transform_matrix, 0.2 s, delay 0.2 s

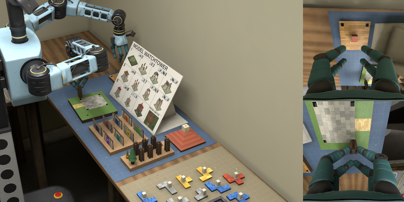R 315 153 95, 0 0 -100, -100 -5 0, 11, tips 19 -14 130, 19 14 131, -19 6 127, -19 -6 127. L 579 254 143, 0 0 -100, 13 -99 0, 34, tips 19 25 131, 19 -25 131, -19 -25 131, -19 25 131. Base. Camera -178 -1845 1305, 34 77 -54, 91 -41 0
right matrix: 0.048 -0.999 -0.002 0.315 -0.999 -0.048 -0.005 0.153 0.005 0.003 -1.000 0.095; gripper: 0.011; thumb: 0.019 -0.014 0.130; index: 0.019 0.014 0.131; middle: -0.019 0.006 0.127; ring: -0.019 -0.006 0.127
left matrix: 0.992 0.129 0.004 0.579 0.129 -0.992 0.001 0.254 0.004 0.000 -1.000 0.143; gripper: 0.034; thumb: 0.019 0.025 0.131; index: 0.019 -0.025 0.131; middle: -0.019 -0.025 0.131; ring: -0.019 0.025 0.131
base: 0.000 0.000 0.000

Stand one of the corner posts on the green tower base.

right matrix: 0.056 -0.998 -0.023 0.316 -0.998 -0.056 -0.014 0.153 0.013 0.024 -1.000 0.084; gripper: 0.000; thumb: 0.019 0.000 0.124; index: 0.019 -0.009 0.120; middle: -0.019 -0.007 0.121; ring: -0.019 0.007 0.121
left matrix: 0.992 0.129 0.004 0.579 0.129 -0.992 0.002 0.254 0.004 -0.002 -1.000 0.143
